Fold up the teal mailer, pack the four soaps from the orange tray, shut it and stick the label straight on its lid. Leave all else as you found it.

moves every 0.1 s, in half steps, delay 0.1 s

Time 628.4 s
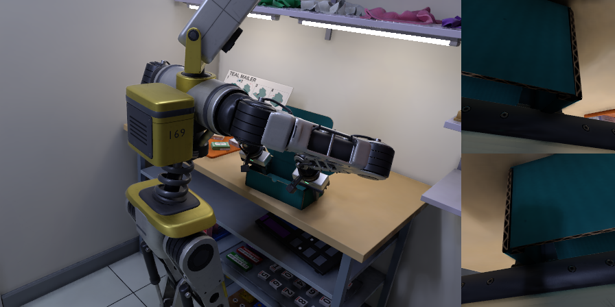C525 R588667539533586539423500564009e594593455 L544668576533586540422501563010e480598605

L496516499
L498508498504502497500
L498506498
hold
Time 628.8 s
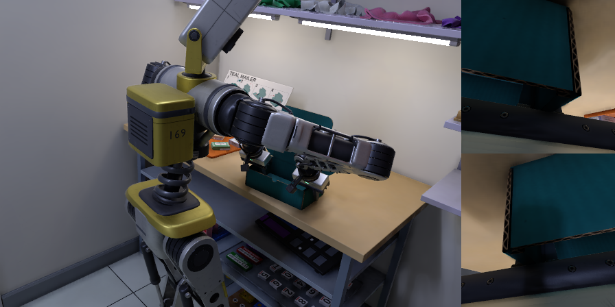C525 R588667539533586539423500564009e594593455 L544667576533586539423500563010e480598605

hold
hold
R500502500500500500500 L500500500500500500500
hold
L502500502
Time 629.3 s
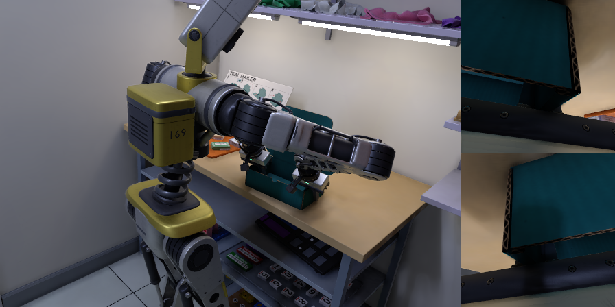C525 R587667539533586539423500564009e594593455 L544667576533586539423500564010e480597606

hold
R500500500 L500500500500500500500
hold
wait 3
R500500500500500500515 L500500500500500500514
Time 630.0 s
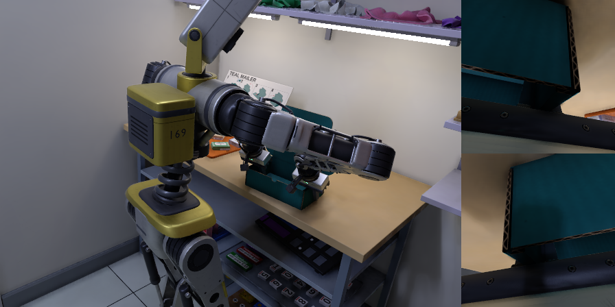C525 R587667539533586540423500564009e593593455 L544667576533586539423500564009e480597606

hold
L500502500
hold
R500492498 L497492496502500500500
R497472492 L490474489
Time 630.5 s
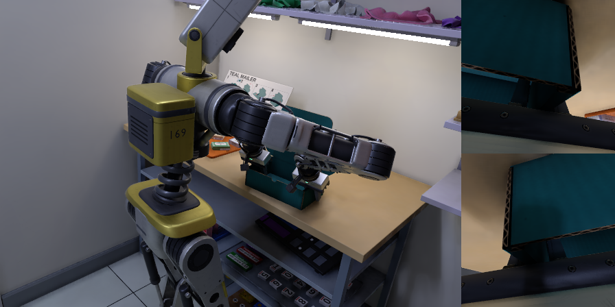C525 R587667539533586540423500564024e594592455 L544667576533586539423501564023e480597606

R492442487500498500500 L485448480498500502500
R483418480496498503500 L481420476495500505500
R485412478495500509497 L487414467493500507503
R497422480498500516500 L502424455489500510500
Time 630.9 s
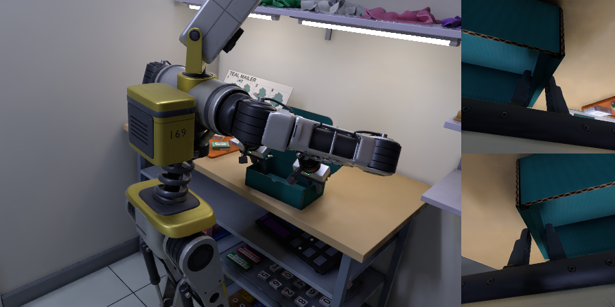C525 R586656536532586539423500564024e595587451 L541656573532587538423500564023e480593607

R516446486501502524493 L526450440484500514503
R535476493504502532500 L552480428480500517500
R546494500509502535494 L565518428478500517540
R548500499511502535500 L560550439480500517540
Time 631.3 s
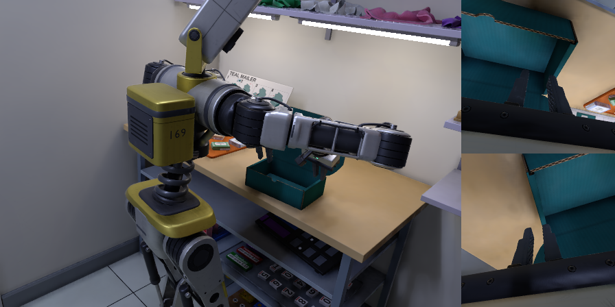C525 R588644533518590539425487564016e595579443 L546645561524593528423500564029e490588603

R548498499511504535497 L549574459484500512540
R548498499509504537500 L535588477489500508540
R549498505509502537495 L521586491495500505500
R546498510509502535500 L508572497
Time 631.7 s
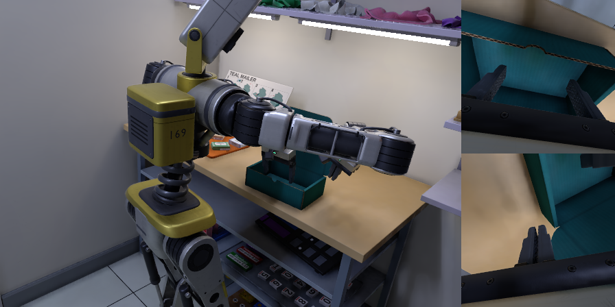C525 R599644533495589546433463564004e594580437 L557659551514598517423500564109e500596594

R544498522505502536500 L502556500
R542502537501502536500 L500544500
R537504547501502538500 L500532502
R536504552501502538500 L498532502
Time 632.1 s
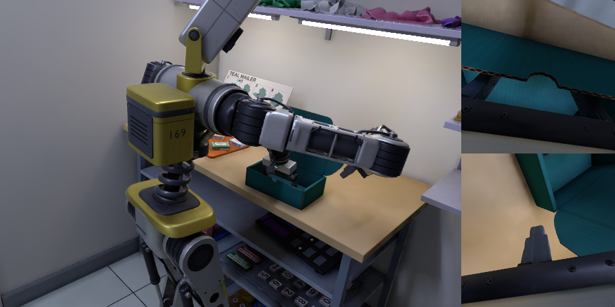C525 R608643537473583549446444563000e595585445 L558669551514598517423500564108e500601591

R519502548503502536500
R489500540505500536500
R471500524507502533500
R465498507508504529500
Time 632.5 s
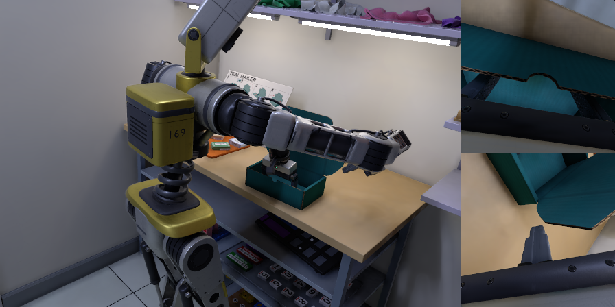C525 R610643547451571551464430562000e593591463 L558669551514598517423500564108e500601591

R461500483507506523500
R459500465508510517500e503506419
R453498464514516510500e498506397 L498532502
R444494478519520505500
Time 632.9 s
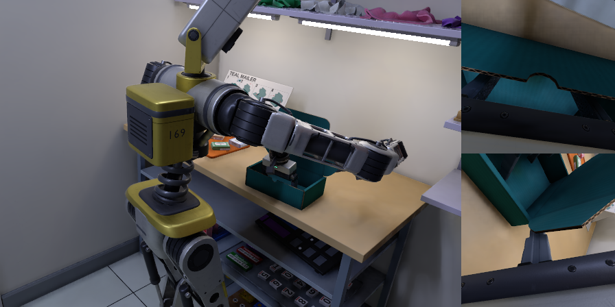C525 R602643544443558558479422559000e593594455 L558669551514598516423500564109e500601591

R442492502522522501500
R448492534524520499500
R463490554522516497500
R480492561518512497500
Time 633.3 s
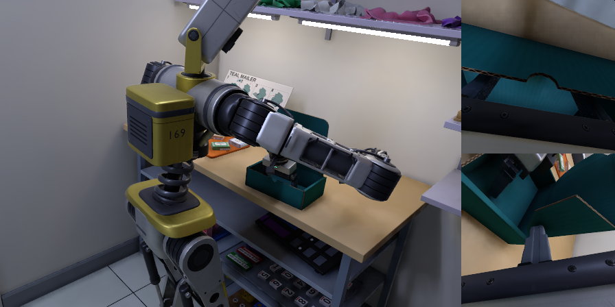C525 R591641544453548574488413548000e591597439 L558669551514598516423500564109e500601591

R492494560512508498500
R496496557508504499500
R504498544
R505500523
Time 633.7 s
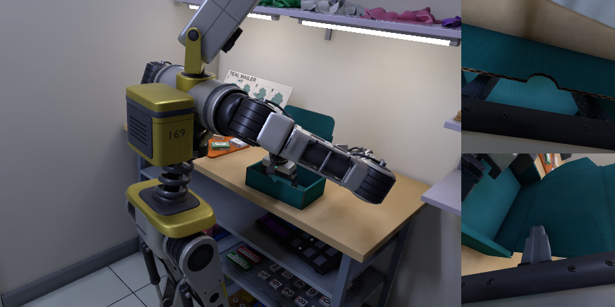C525 R588639555459541581490409541000e590601443 L558669551514598517423500564109e500601591

R503502510502500498500
hold
hold
hold
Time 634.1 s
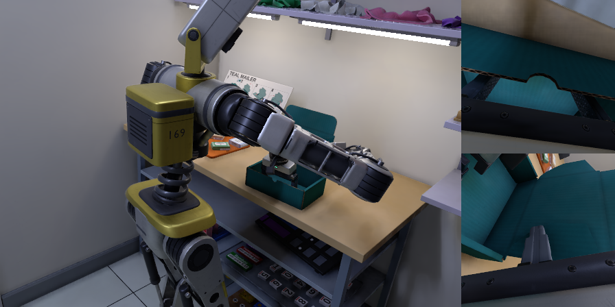C525 R588639557459541582489409540000e590601445 L558669551514598517423500564109e500601591

hold
hold
R501504478491502495500
R498504454484502488500
R497504438483500480500e507448447
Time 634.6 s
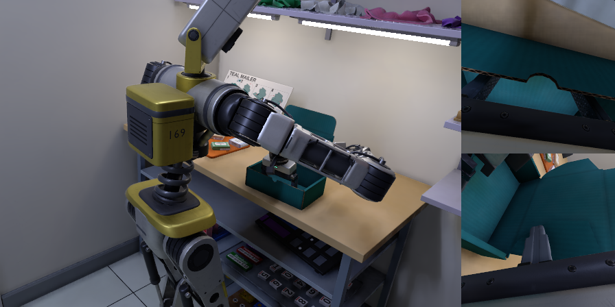C525 R587639554461545580487411543000e590600444 L558669551514598517423500564109e500601591

R497504438484496474500e505444453
R502504453489490467500e501460464
R506502471497486466500e499476478
R509504479499484466500
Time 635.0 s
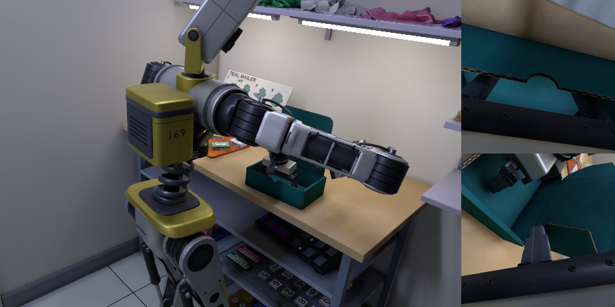C525 R587639543469559575467420550000e591590434 L558669551514598517423500564109e500601591

R511504478499484466500 L498528502498500500486
R509502479499482466500 L498506502
R507502479499482466500 L496476503500500500460
R503502477495486466500 L487434508499502496464
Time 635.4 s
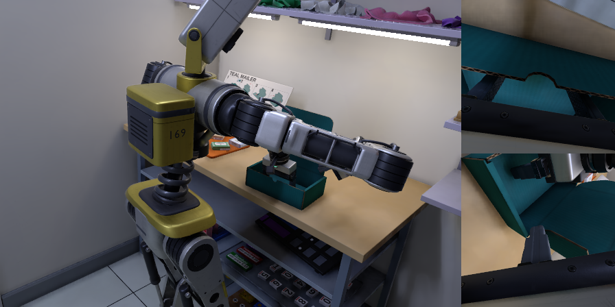C525 R589640538476566571442431544000e591586430 L558669551513598516423500564080e500601591

R496502474487490467510 L476402516499502492460e472460542
R490506475476496473508 L460408532494500489463
R486510476469502478510 L450424547492498483483
R483510478467504480500 L449450570487494478500
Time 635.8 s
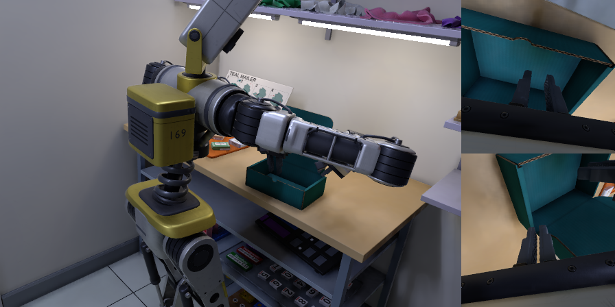C525 R588640533488578561426451547006e591582428 L552651555520597513423507564013e494594599

R477510481467504480509 L453474585480492475495
R462514501467506478500 L457490595476492475500
R443514526469506478509 L459494599476492473494
R428514547471506480500e517490637 L459494599476492473500
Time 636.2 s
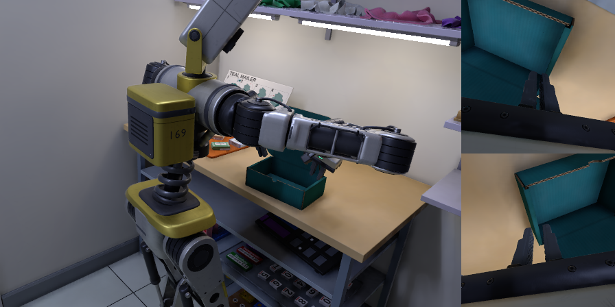C525 R581643531503591541423476559025e594579437 L542645573537593501424530557000e466590612

R423518557473504482536 L465494596476492475500
R427534559476504485500 L488496587471492482500
R437556553479504493540 L513500575466494487500
R457580542484502500540 L533502562462494491500
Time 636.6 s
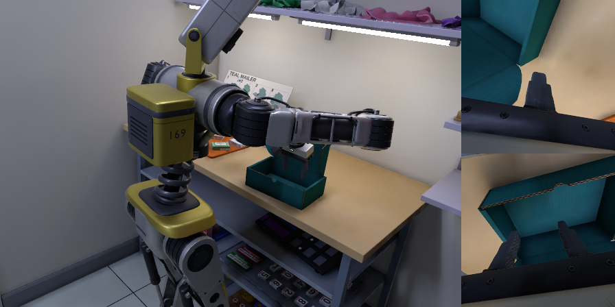C525 R566648543516596523423497564076e595579467 L537644592552584486427552544000e439587613

R474592530489500506519 L541502551462496491500
R488586516 L545500522464500489500
R497570505 L544496494464500487500
R500552500 L534496471466500485500
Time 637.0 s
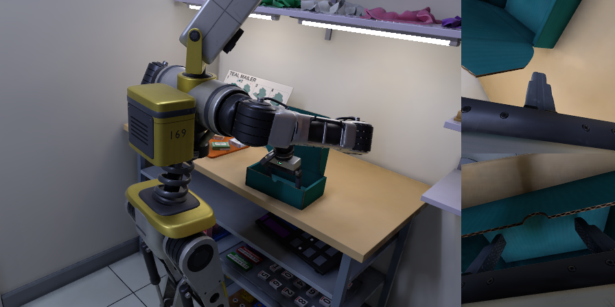C525 R561666548514598516423500564110e589588481 L546644600558573465431567527000e442591613

R500538500 L520496459469498484500
R500530500 L493498452478494487500
L472500447486488490500
L474500441494482485500
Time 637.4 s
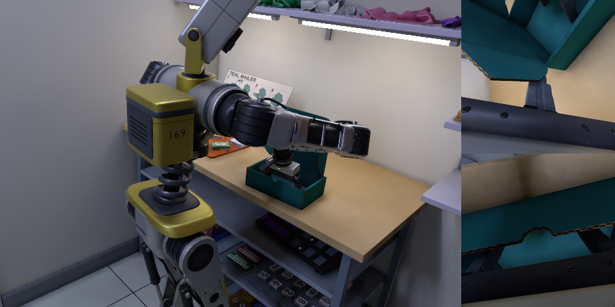C525 R561669548514598517423500564110e588591481 L547643592567559455438578511000e442596611

L487496439499480480500
L507494451501484482500e486490500
L524494468502488486500e511492505
L531494479502490488500e523492507
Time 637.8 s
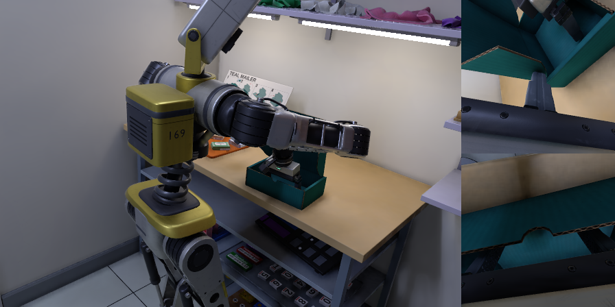C525 R561669548514598517423500564110e589591481 L546642581579550464448585503000e433594610

L532496481505490489500e523502505
L542494486504492487500
L556492494504494487500
L559492504505494489500
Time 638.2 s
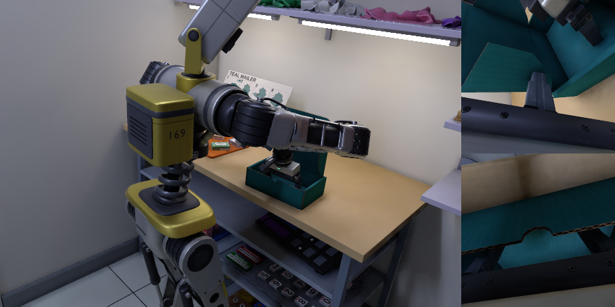C525 R561669548514598516423500564110e589591481 L553641578585544472455589502000e438596611

L558494508503494494500
L540500511
hold
hold
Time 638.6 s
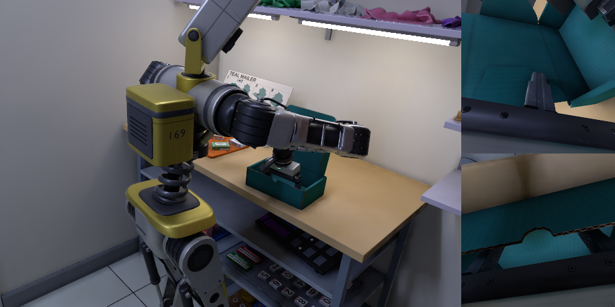C525 R561669548514598517424500564110e588591481 L562639579588541475459591503000e445603609

hold
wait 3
L479502497503498508500
R498526500498498502487 L456504488508498517500
R498506500 L441506486517500522500
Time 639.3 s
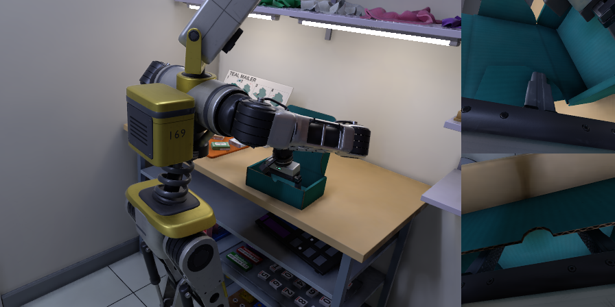C525 R561669548514598516424500564110e588591481 L559639578587544476455589504000e443603609

R500480498500498500460 L444504488525504521500
R507442491502500500469 L454502490531510516500
R512410484504500501460 L467498495534514509500
R524410468507500505500 L476500501535516505500
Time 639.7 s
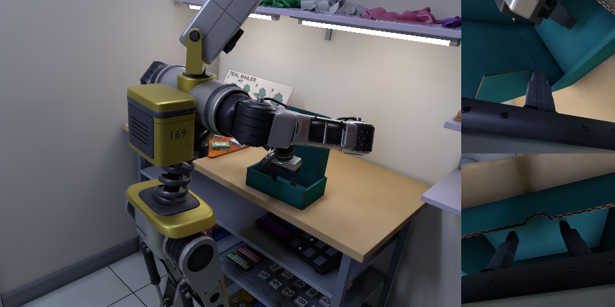C525 R562661547513598517423499564052e590588480 L548640576579559483445580522000e437600609

R536422455509500505480 L478502501535518505500
R546442437503504506500 L478502501535518507500
R552462424495508507495 L475500506533516507510
R555478418489510508500 L463502521528508512500
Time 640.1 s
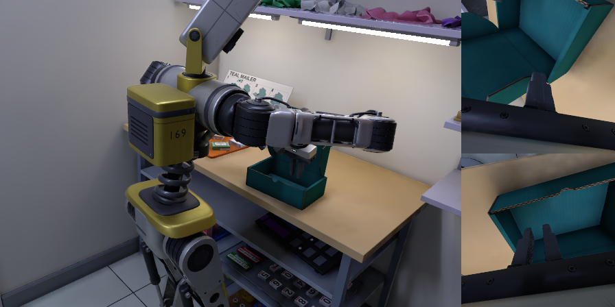C525 R570646536510598520425494565011e595579464 L543640576574566490446569549000e436597610

R556486413487510508497 L447500540523500519521
R556490411487512508500 L433500558512488525500
R556490411487512508500 L425500571500480526516
R556488413485512508500 L422500578496474529500
